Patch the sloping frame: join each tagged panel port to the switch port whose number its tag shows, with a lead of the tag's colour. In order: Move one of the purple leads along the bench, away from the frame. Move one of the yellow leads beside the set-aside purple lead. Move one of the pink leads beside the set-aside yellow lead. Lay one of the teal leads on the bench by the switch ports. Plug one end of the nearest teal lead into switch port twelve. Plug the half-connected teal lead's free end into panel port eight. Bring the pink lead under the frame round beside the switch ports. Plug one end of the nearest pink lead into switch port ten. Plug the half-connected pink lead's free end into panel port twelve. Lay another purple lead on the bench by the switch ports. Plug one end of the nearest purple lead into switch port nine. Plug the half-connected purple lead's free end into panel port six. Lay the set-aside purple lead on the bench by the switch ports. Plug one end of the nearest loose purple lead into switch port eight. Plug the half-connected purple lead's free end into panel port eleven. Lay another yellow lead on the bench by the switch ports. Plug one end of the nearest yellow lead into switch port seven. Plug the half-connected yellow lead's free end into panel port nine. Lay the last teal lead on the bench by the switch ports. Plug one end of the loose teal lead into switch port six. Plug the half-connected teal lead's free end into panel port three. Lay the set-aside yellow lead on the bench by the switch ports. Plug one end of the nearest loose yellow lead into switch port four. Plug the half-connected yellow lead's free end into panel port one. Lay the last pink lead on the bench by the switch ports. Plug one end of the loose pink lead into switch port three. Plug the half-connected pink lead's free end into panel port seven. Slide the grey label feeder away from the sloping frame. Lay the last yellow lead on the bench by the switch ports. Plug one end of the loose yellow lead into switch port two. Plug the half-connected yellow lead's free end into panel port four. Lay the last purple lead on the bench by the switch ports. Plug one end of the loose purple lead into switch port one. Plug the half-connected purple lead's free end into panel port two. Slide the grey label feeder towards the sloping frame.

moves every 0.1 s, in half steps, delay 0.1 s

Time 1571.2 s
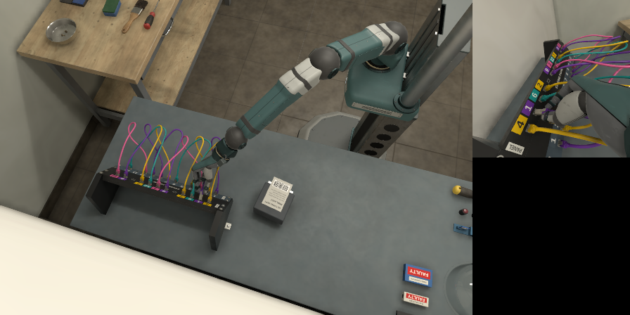C568 R457778330490565424407522531001t513535625i516557627m507545562e559708409

R497498493515490495500
R498498492514490493500
R498498490513492494500
R499498489511492495500
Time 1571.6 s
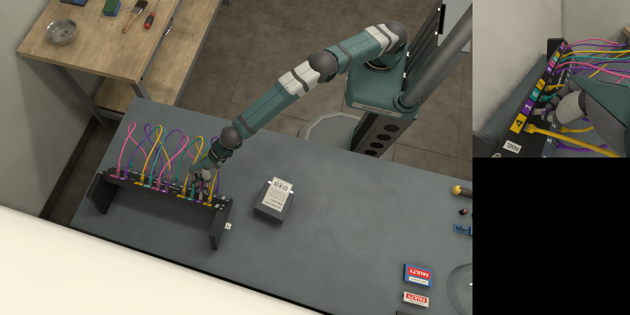C568 R456777330497572431406522527001t513535625i516557627m507545562e558712408

R499500489509494496500
R501500488505496497500
R503502488
R502502486
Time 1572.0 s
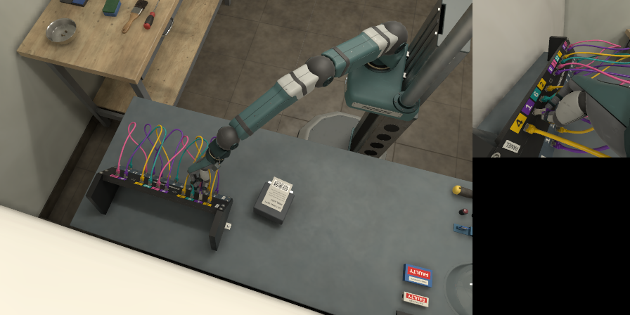C568 R456777330501575434406523526001t513535625i516557627m507545562e557717408

R504502485
hold
hold
hold
hold
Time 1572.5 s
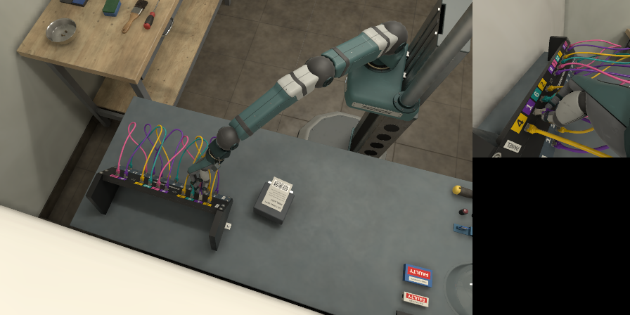C568 R456777330501575434406523526001t513535625i516557627m507545562e557718407

hold
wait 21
R503504488
hold
hold
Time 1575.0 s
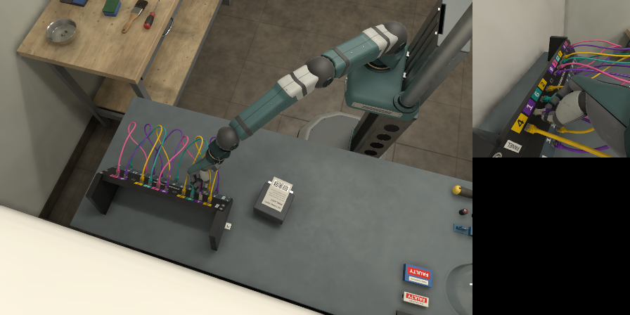C568 R456777330501575434406523526001t513535625i516557627m507545562e557718407

R505504487502498499500
hold
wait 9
R506504489500498500500
R506504489498500501500
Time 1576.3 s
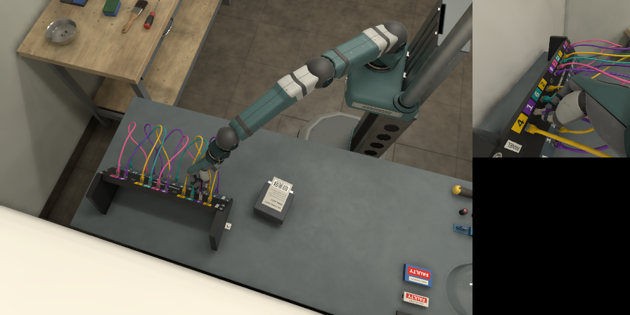C568 R456777329501575434406524526001t513535625i516557627m507545562e557718407

R508504489498500501500
R508502489497500499500
R506504490497502499500
R506504490496502500500
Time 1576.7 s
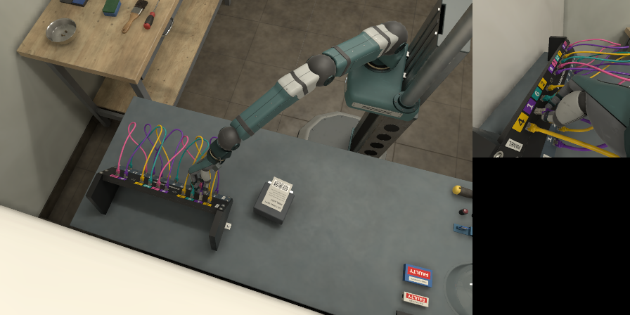C568 R457777329500574433407524527001t514535625i516557627m507545562e557715407

hold
R506502490498500501500
hold
hold
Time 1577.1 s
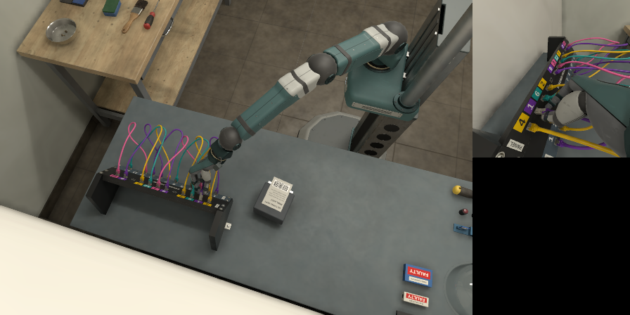C568 R457777329498572431407524528001t514535625i516557627m507545562e558713408

hold
R505504491496500502500
R505502491493502503500
R507502492493502503500
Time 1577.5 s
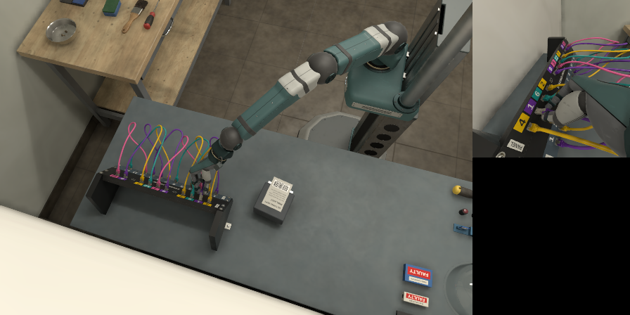C568 R457777329497571430407523528001t513535625i516557627m507545562e558713408

R505502491493502503500
R505502491493502503500
R505502491493502503500
R506502493492502506500
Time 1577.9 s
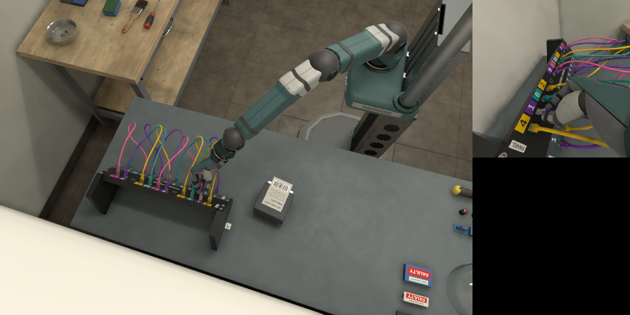C568 R457777329493567426407522529001t513535625i516557627m507545562e558710408

R505502491492502506500
hold
hold
R504500494
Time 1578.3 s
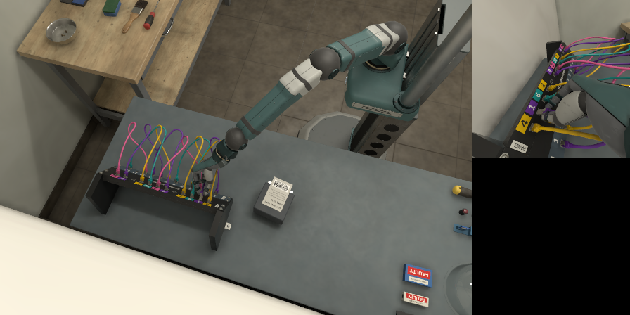C568 R457777329490564424407521529001t513535625i516557627m507545562e559708408

hold
hold
R503500492
R503500492498500501500
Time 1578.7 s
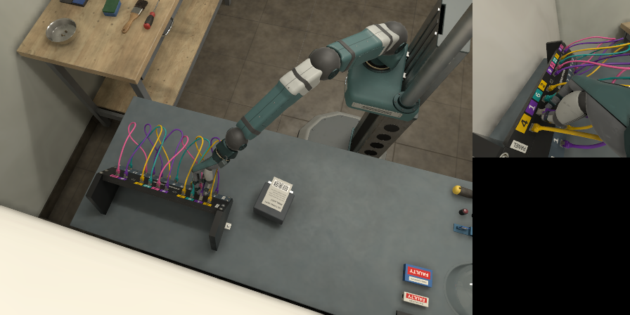C568 R457777329490564424407521529001t513535625i516557627m507545562e559708408

R503502492
R502502490498500501500
R502502490498500501500
hold
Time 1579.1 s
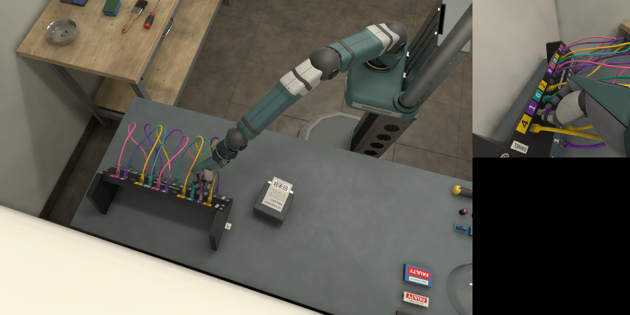C568 R457777328489563423407521530001t513535625i516557627m507545562e559708408

R502502490498500501500
hold
R502502490498500501500
hold
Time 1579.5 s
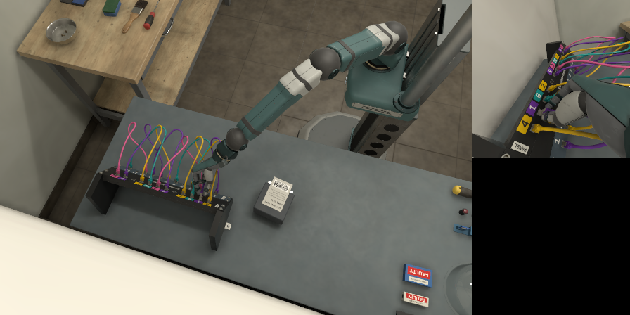C568 R457777328489562422407520530001t513535625i516557627m507545562e559708408

hold
R501502493t503519494
R500502496t503513496i503486495m500500502
Rt502503498i501498498m500499507
Rt501496499i499506499
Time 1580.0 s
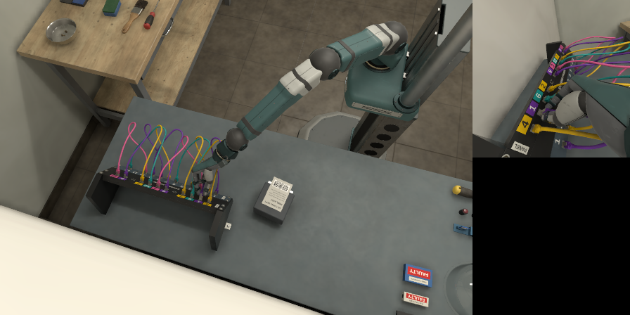C568 R457777328489562422407520530001t514535625i516557627m507545563e559708408

R503500496498498505500t501495500i498507499m499499510
R503502501498496510500t502495500i499507499m499500508
R504504505497496512500t501497500i499506499m499500508
R503504505498496514500i499506500
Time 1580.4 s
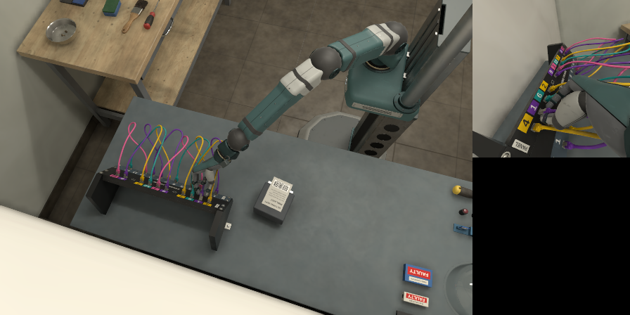C568 R458776328488561422406518529006t515531624i516560625m506543570e559707408

R502502510496496515500i499506501m500501505
R503502512496498515500i498506501
R502502510497498512500t497497500i498506501
R503504507500498509500t498503500i500500501m500501500
